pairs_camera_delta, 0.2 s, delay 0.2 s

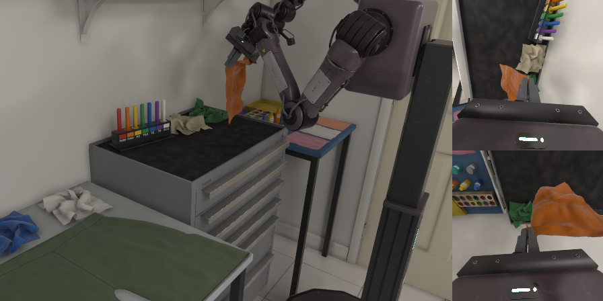R 110 -361 1608, -48 66 58, -49 34 -80, 2. L 11 -308 1465, -50 64 59, -72 -68 13, 2. Base. Camera 1545, 7 -92 -39

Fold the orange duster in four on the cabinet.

R: position x=-1 y=+0 z=-1 grip=-1 | L: position x=+0 y=+0 z=+0 grip=-2 | base forward=+0 left=+0 turn_left=+0.0
